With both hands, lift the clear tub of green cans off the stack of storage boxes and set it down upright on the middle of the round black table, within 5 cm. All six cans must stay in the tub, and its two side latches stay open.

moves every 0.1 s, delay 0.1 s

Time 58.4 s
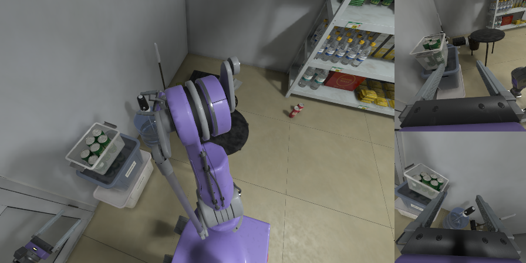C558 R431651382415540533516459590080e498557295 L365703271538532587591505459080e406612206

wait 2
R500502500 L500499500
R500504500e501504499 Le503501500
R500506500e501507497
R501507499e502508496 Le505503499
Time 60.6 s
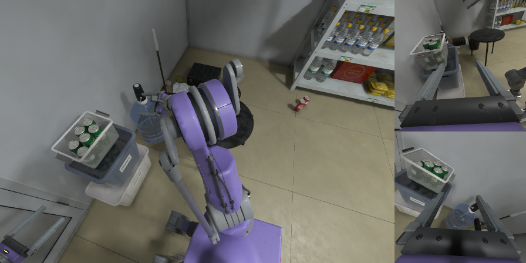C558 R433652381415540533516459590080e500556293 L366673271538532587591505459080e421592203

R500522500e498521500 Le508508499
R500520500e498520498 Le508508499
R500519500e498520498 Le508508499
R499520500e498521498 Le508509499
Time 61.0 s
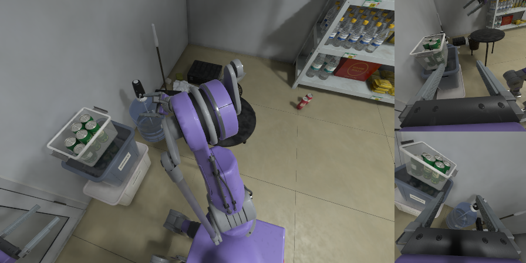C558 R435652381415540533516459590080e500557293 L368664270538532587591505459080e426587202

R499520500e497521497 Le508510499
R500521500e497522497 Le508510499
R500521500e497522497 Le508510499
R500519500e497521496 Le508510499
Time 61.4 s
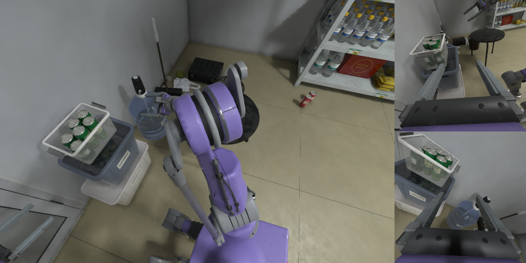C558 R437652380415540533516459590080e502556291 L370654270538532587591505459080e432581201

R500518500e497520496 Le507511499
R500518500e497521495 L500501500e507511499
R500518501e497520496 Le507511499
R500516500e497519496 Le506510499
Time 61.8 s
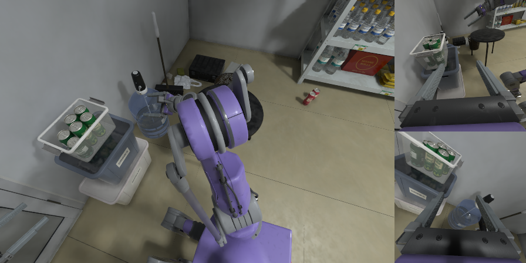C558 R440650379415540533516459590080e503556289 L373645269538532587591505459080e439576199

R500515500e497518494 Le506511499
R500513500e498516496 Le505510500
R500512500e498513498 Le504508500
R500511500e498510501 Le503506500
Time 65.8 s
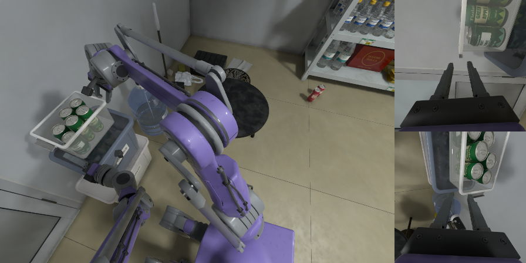C558 R400632372456588517419453534036e498558286 L381647315408502539507599513034e461573228

hold
L500500500500500500500
hold
R500501501 L498500501
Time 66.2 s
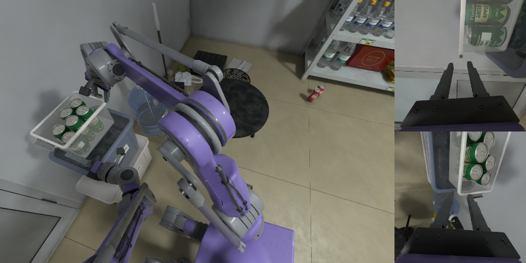C558 R399631372457588517418453532036e497559287 L381647315407500537505599513034e461575231

R498506500 L490500503
R495512501 L481501506
R492517502 L472501509
R490520503 L467500512
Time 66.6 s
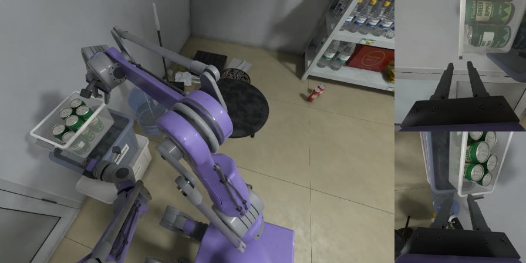C558 R398635373456588517418453532036e496559288 L375647317407500537505599513034e460576231

R489522503 L465500514
R490521504 L466500514
R491518504 L470500514
R492516503 L476500515
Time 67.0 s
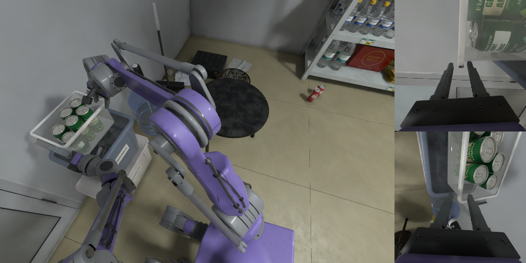C558 R394644374456588517418453532036e492562292 L360647323407500536505599513034e455581233

R494513502 L482500513
R495510502 L487500510
R497506501 L490500507
R498505501 L492500506
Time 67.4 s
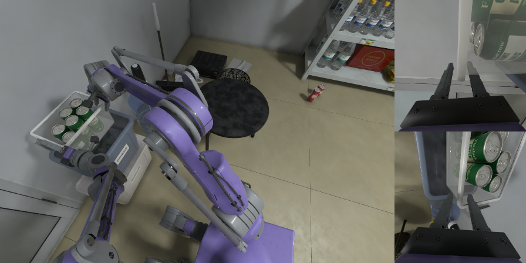C558 R391649375456588517418453532036e489564294 L353647328407500537505599513034e452586236

hold
L499500503
R500500500500500500464 L500500502501500500466
hold
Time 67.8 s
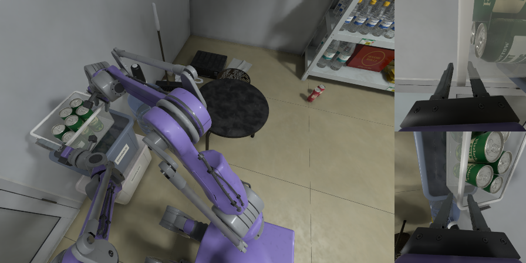C558 R390650376456588517418453532036e489565295 L351647329407500537505599512034e451587237

hold
hold
R500500500
hold
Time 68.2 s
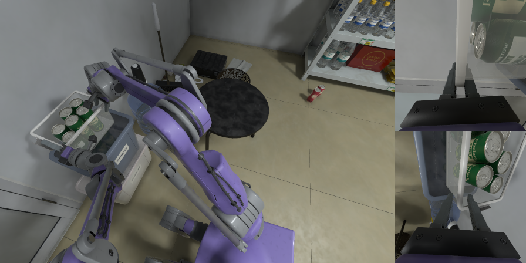C558 R390650375457588517418453532029e489565295 L351647329407500537506599513013e451587237

hold
hold
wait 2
R500495500500500501500 L501493500500500502500
R501489500501500502500 L502487500
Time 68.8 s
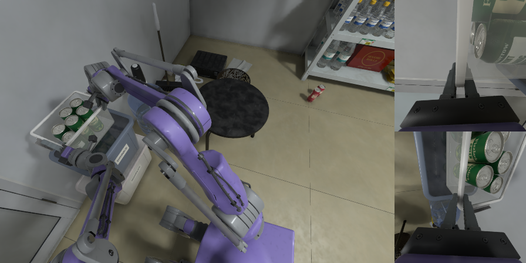C558 R391651375457588517418453532013e489565295 L351647329407500537506599513013e451587237

R503481498502500503500 L505479499501499503500
R506475497502500504500 L507474497502500505500
R508474496 L507475497
R506480496 L506481498502500505500
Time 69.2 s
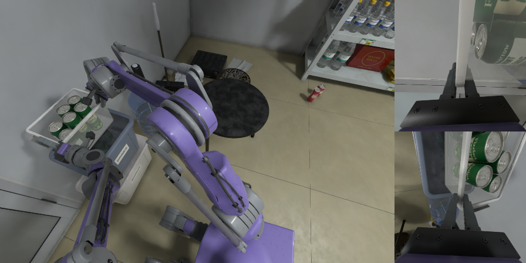C558 R392644375454587518419451532013e491563292 L353640329407501537506599513013e454583234

R504487497 L504489498
L502494499
hold
hold
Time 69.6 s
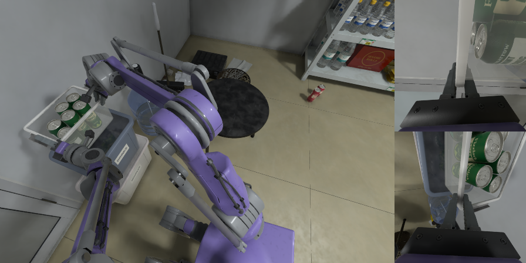C558 R393641374454587518419451532013e493561291 L354637328407501537506599513013e455580232

R508495500500501501500 L506496502501501505500
R516495501500502501500 L512496506501502505500
R525495503500504501500 L519496510502504504500
R533495504500505501500 L524496514502506504500
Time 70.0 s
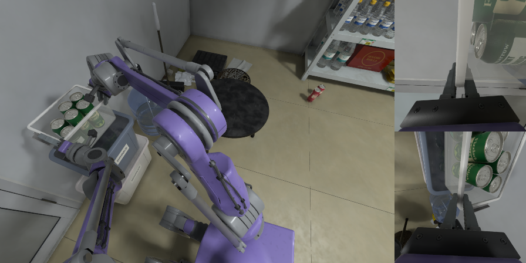C558 R398641375455587519420451534013e495561290 L357637330408501539506599513013e456580232

R542495507501507501500 L531496520502508504500
R550495509501509501500 L537496524502509505500
R553495511500509501500 L540496527502509504500
R553496511500509500500 L540496528502509504500
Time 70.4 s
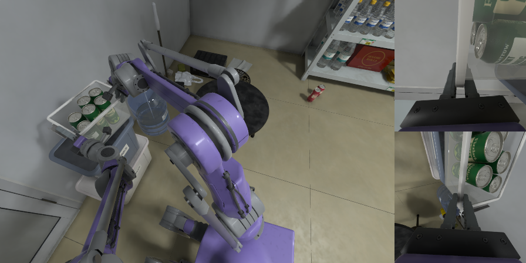C558 R417641379457587525425451544013e501557284 L371637339413501550508599512013e459578233

R552496511500510500500 L540496529502510504500
R552495511501510500500 L541496530502510504500
R553495512501509500500 L542496530503510504500
R553496512501509501500 L542497531503510504500
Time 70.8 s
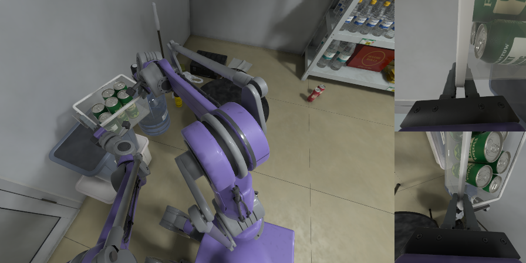C558 R440641385462587531432451554013e507554277 L388637352422501562510599510013e463577235

R552496512500510500500 L543497531503510504500
R552496512500509500500 L543497531503509504500
R552498512500509500500 L544497531503509503500
R552500511501510500500 L545499531503510503500
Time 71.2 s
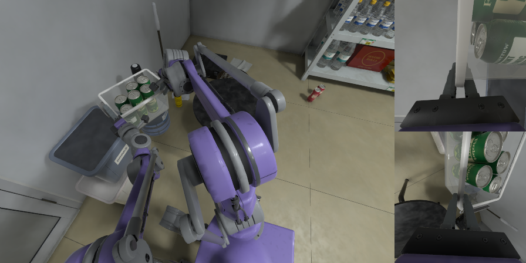C558 R462641391467587536440451564013e508554273 L407637366432501573511599509013e467579239

R552502511501510500500 L545502531503509503500
R552504511501509500500 L546504530503509503500
R551505510501509500500 L546505529503509503500
R551506508501509500500 L546506528504509503500
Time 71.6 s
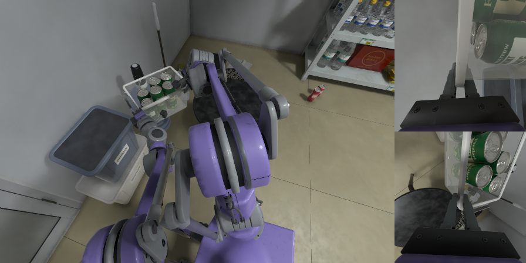C558 R485644396472587540450451572013e507554274 L427640380443502582513599507013e471582244

R550507507501509500500 L547508526504509503500
R550508507500509499500 L547509526504509502500
R550509506500509499500 L548509525504509502500
R550509504501509500500 L548509523504509502500
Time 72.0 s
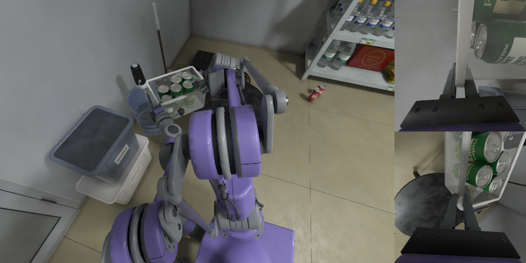C558 R507649400478588543461452578013e507554278 L447646392455502589514599505013e476588251

R549509503501509500500 L549509522504509502500
R549509502500509500500 L549509521504509502500
R549509501500509500500 L550509521504509502500
R549509500501510499500 L550509520504509502500
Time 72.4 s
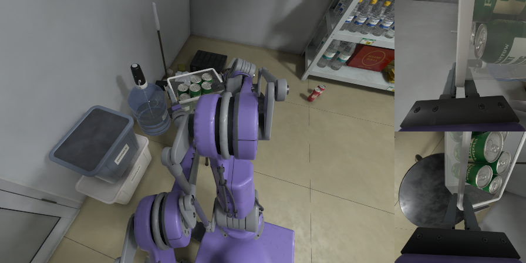C558 R529655401484588545472452583013e509555286 L468652402468502595514599503013e482595258

R548508498501510499500 L550508518504509502500
R549507497500510500500 L551507518504509501500
R549505497500510500500 L552505517504510501500
R548504496501510499500 L552505516504510501500
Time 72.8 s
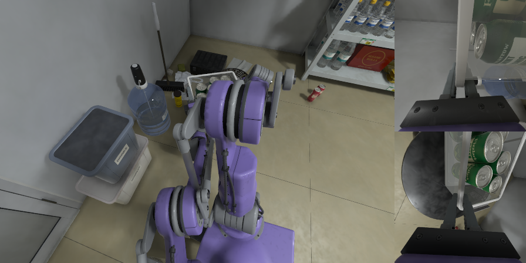C558 R550660401491588547485452586013e514556294 L490657411483502599514599501013e489602263

R544505495501509499500 L549507514504509500500
R538507496500508499500 L543508512503508500500
R523508497500505500500 L526508507
R509507498 L511508501
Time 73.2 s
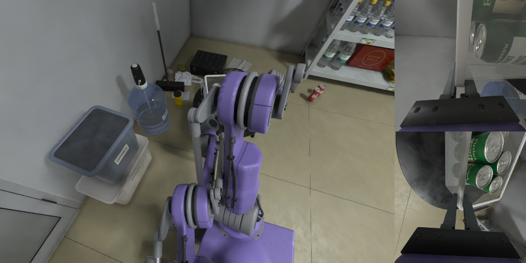C558 R567665400498588548496452588013e520558300 L509661417496502600513599499013e495611267

R501503498500500499500 L502504498503500500500
R500501499 L501502499502500500500
R500501499499500500500 L501500499
L501500500
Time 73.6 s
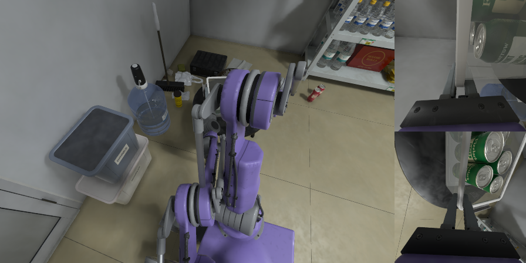C558 R568667400499588547496453588013e522558303 L510664418496500600514599500013e497615268

hold
hold
R500503500500500501527 L501501500500500500527
hold
hold
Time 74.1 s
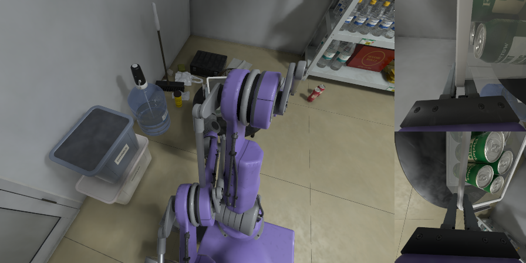C558 R568668400499588547497453588019e522559304 L510664418496500600515599500013e497615269

hold
R500500500
hold
R500496499 L497501500
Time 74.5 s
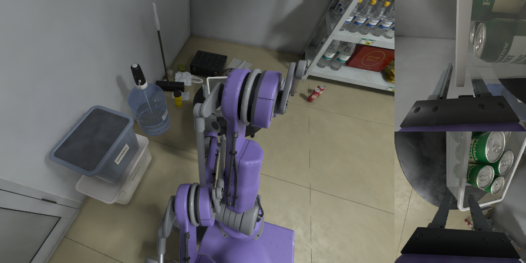C558 R568668400498588547497453588040e522559304 L510664418497500600514599500039e497615269

R501488497 L491501499
R503478495 L481501498
R506469494 L472500497
R509466493 L469497495
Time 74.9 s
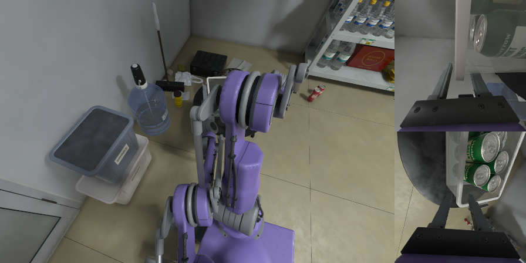C558 R569663399498588547497453588040e520557300 L506665417496500600514599500040e495615268

R513468495 L467490493
R517470497 L468484492
R517477498 L473487493
R514484499 L480492494
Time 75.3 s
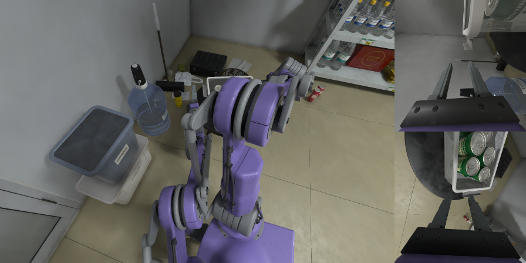C558 R574648397498588547497453588040e518555294 L492661415496500600514599500040e488609266

R509492501 L488497497
hold
hold
L500500500
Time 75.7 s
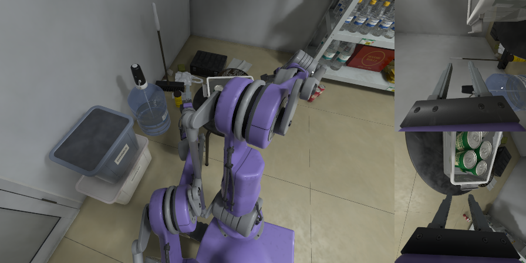C558 R578644397498588547497453588040e519555293 L487658413496500600514599500040e485606264

hold
hold
hold
hold
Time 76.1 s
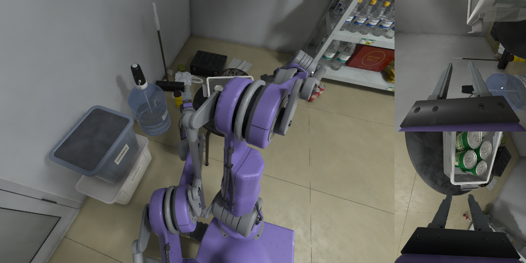C558 R578644397498588547497453588040e519555293 L487658413496500600514599500040e485606264

hold
hold
hold
hold
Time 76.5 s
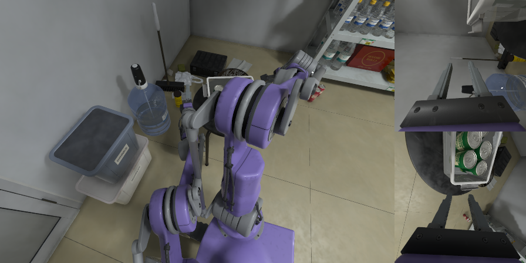C558 R578644397498588547497453588040e519555293 L487658413496500600514599500040e485606265

done
